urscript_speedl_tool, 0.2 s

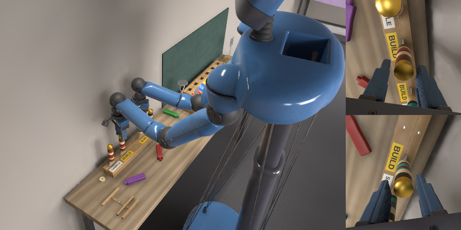R -145 1120 1307, 0 100 0, -100 0 5, 41. L -231 1117 1173, 0 100 0, -61 0 79, 41. Base. Camera 1296, 2 64 77, 100 -3 0

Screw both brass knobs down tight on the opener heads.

speedl(in_tool([0.000, 0.000, 0.000, 0.00, 0.00, 0.00]), a=5) # right
rq_move(144) # right
speedl(in_tool([0.000, 0.000, 0.000, 0.00, 0.00, 0.00]), a=5) # left
rq_move(143) # left
set_base([0.000, 0.000, 0.00])
